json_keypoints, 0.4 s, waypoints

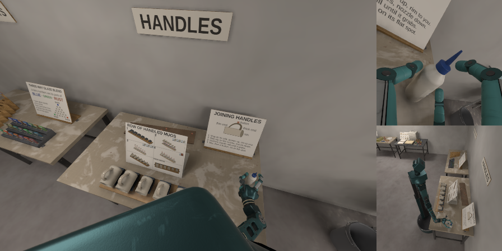R 536 221 81, 83 53 -16, 55 -81 19, 67, tips 0 -43 153, 36 21 152, -36 21 152. Base. Head 70 48. Camera 58 74 893, 23 63 -74, 94 -34 0
{"arm": {"points": [435.6, 157.1, 99.6, 511.4, 256.4, 72.8, 559.7, 185.4, 89.0], "thumb": [0.0, -42.5, 152.7], "index": [36.4, 21.0, 152.0], "middle": [-35.8, 20.7, 152.0]}, "base": [0.0, 0.0, 0.000], "head": [1.220, 0.839]}

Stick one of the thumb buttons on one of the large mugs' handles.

{"arm": {"points": [435.6, 157.2, 157.4, 511.4, 256.5, 130.7, 559.8, 185.4, 147.0], "thumb": [0.0, -41.5, 152.7], "index": [36.6, 20.9, 151.9], "middle": [-36.2, 20.9, 152.1]}, "base": [-0.1, 0.0, 0.000], "head": [1.219, 0.839]}
